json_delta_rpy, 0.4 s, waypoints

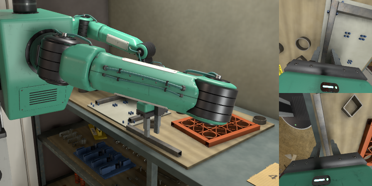R 404 -200 913, -1 0 -100, 99 15 -1, 36. L 580 121 922, 0 0 -100, -99 -13 0, 36. Base. Camera -190 -1064 1422, 50 80 -33, 85 -53 1

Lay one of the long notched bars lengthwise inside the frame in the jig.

{"right": {"position": {"x": -0.1, "y": -0.1, "z": -18.9}, "rotation": {"roll": -0.1, "pitch": -0.1, "yaw": 0.0}}, "left": {"position": {"x": -2.1, "y": 48.3, "z": 25.7}, "rotation": {"roll": 0.0, "pitch": -0.1, "yaw": -0.1}, "grip": 0.22}, "base": {"forward": -0.1, "left": 0.0, "turn_left": 0.0}}
